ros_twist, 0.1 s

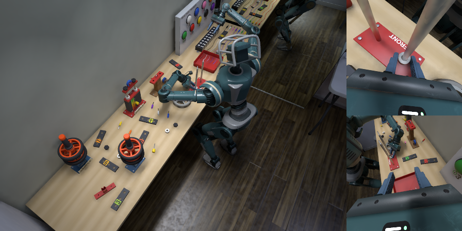R 488 -271 331, -8 80 -59, 99 11 1, 54. L 318 70 31, -53 -51 -68, -70 72 0, 32. Base. Camera -579 1116 1521, 44 -39 -81, -68 -74 -1

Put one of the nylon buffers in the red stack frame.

right_twist: {linear: {x: 0.000, y: 0.000, z: 0.000}, angular: {x: 0.00, y: 0.00, z: 0.00}}
right_gripper: {position: 0.054}
left_twist: {linear: {x: 0.000, y: 0.000, z: 0.000}, angular: {x: 0.00, y: 0.00, z: 0.00}}
left_gripper: {position: 0.054}
cmd_vel: {linear: {x: 0.000, y: 0.000}, angular: {z: 0.00}}
